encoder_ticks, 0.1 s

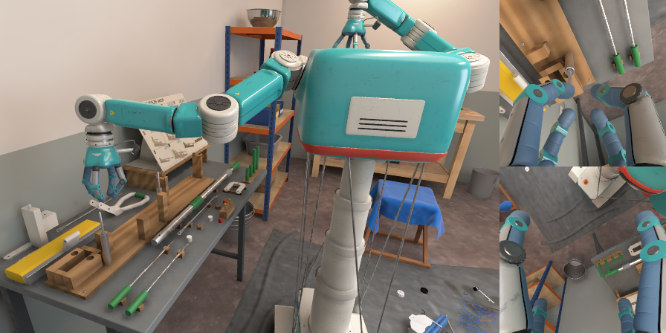R joints 110 20 -45 93 113 -115 16, 290 23 579, 0 0 -100, 0 100 0, 126, tips 0 -73 123, 72 0 123, 0 72 123, -72 0 123. L joints -62 33 78 69 58 -97 6, -301 708 231, -13 -3 -99, 13 -99 2, 27, tips 0 20 123, 21 0 123, 0 -21 123, -21 0 123. Torso joints 562. Base. Camera -920 296 584, 93 7 -37, 9 -99 4
3300,2271,1536,3105,3332,741,2236,126,0,-73,123,72,0,123,0,72,123,-72,0,123,1343,2419,2941,2830,2712,948,2117,27,0,20,123,21,0,123,0,-21,123,-21,0,123,562,0,0,2048

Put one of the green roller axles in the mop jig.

3300,2271,1536,3104,3332,741,2235,126,0,-73,123,72,0,123,0,72,123,-72,0,123,1326,2311,2932,3056,2646,909,2079,27,0,20,123,21,0,123,0,-20,123,-20,0,123,562,0,0,2048
